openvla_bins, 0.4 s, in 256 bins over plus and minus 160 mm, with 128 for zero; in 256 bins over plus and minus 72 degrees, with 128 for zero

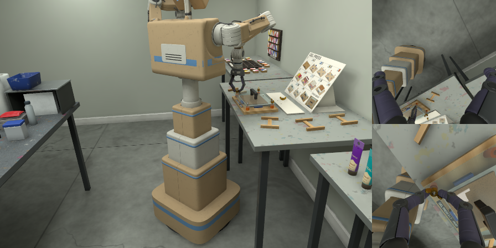R 336 -223 1775, 5 92 40, 85 16 -49, 15, tips 0 -16 146, 0 16 146. L -29 -605 2103, 6 92 40, 54 -36 76, 126, tips 0 101 127, 0 -103 129. Base. Camera 1412, -6 -92 -40

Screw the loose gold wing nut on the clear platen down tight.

128 128 128 128 122 125 34 128 120 130 128 139 131 128 128 128 128 128 128 255 128 128 128 128 128 128 128 128 128
